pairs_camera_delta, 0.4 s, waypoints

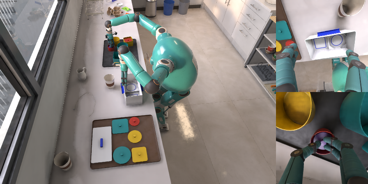R -283 -487 1953, 0 67 74, 59 60 -54, 6, tips 0 -11 145, 12 11 146, -12 12 146. L -93 -110 1379, 0 66 75, 6 -75 66, 126, tips 0 75 145, 12 -74 147, -12 -74 147. Base. Camera 2025, 0 -66 -75

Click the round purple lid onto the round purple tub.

R: position x=+0 y=+0 z=+0 rotation rx=+0.2 ry=+0.0 rz=-0.1 grip=+7 thumb thumb_x=+0 thumb_y=-4 thumb_z=+0 index index_x=+0 index_y=+4 index_z=+0 middle middle_x=+0 middle_y=+4 middle_z=+0 | L: position x=+0 y=+0 z=+0 | base forward=+0 left=+0 turn_left=+0.0
